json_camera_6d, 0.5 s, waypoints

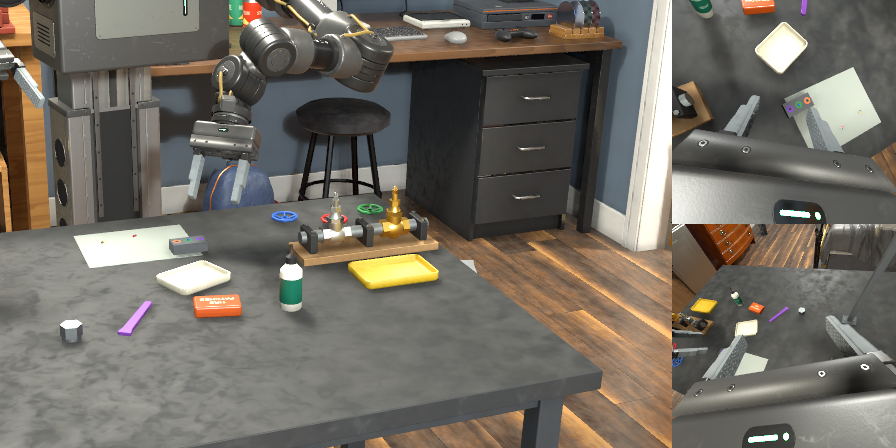R -506 -183 1701, 60 70 -39, -68 19 -71, 110. L -205 -51 1892, -18 95 -27, -97 -12 22, 66. Camera 724, 3 -94 -35
{"right": {"position": [-0.506, -0.183, 1.701], "rotation": [0.423, -0.687, -0.591, -0.681, 0.190, -0.708], "gripper": 0.110}, "left": {"position": [-0.205, -0.051, 1.892], "rotation": [-0.179, -0.304, -0.936, -0.968, -0.116, 0.222], "gripper": 0.066}}

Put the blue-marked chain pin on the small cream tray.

{"right": {"position": [-0.506, -0.183, 1.701], "rotation": [0.422, -0.687, -0.591, -0.680, 0.191, -0.708], "gripper": 0.110}, "left": {"position": [-0.253, -0.004, 1.887], "rotation": [-0.100, -0.223, -0.970, -0.990, -0.076, 0.119], "gripper": 0.066}}
